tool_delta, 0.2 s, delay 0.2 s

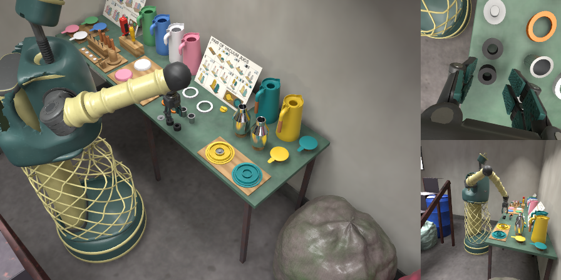R -226 1574 1584, 1 100 0, 77 -1 64, 56. Base. Camera 1665, -1 75 66, 100 1 0

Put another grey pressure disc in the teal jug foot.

R594482504500501488500 B500500500
